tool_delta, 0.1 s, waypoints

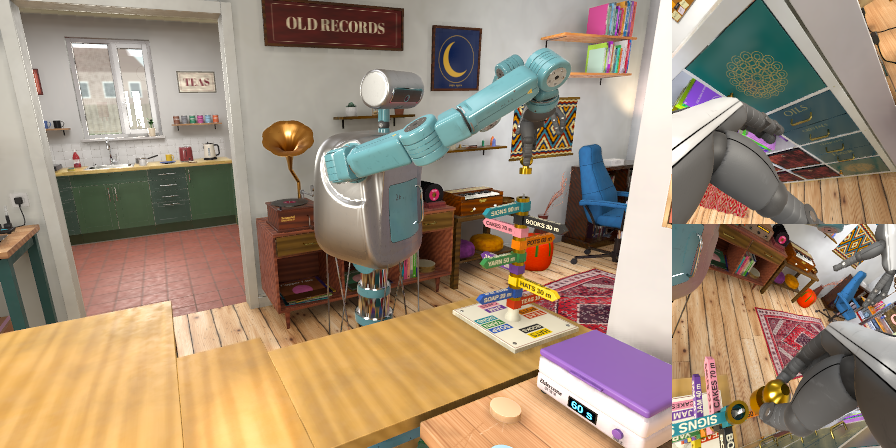R 462 115 972, -1 100 0, 38 0 93, 13, tips 16 27 124, 15 65 125, 7 45 63. L 634 65 1276, 0 100 0, -80 0 60, 96, tips 15 12 123, 21 -106 124, 4 -106 125. Base. Camera 559, -1 26 97, 100 3 0

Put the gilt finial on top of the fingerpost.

R502498500500500500487t501512497i502487496m500500501 L502501499500500500500 B502504505
